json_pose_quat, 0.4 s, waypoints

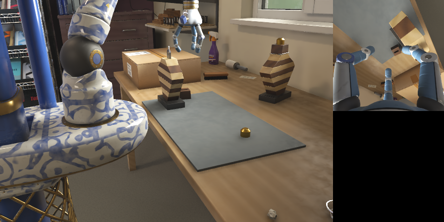R 492 280 252, -3 1 -100, -33 94 2, 71, tips 0 -43 146, 38 22 147, -38 21 146. Base. Camera 28 -791 431, 29 89 -36, 94 -33 -4
{"arm": {"position": [0.492, 0.280, 0.252], "rotation": [0.015, 0.170, -0.985, -0.008], "gripper": 0.071, "thumb": [0.000, -0.043, 0.146], "index": [0.038, 0.022, 0.147], "middle": [-0.038, 0.021, 0.146]}, "base": [0.000, 0.000, 0.000]}

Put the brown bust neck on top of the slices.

{"arm": {"position": [0.541, 0.343, 0.186], "rotation": [0.009, 0.463, -0.886, -0.002]}}
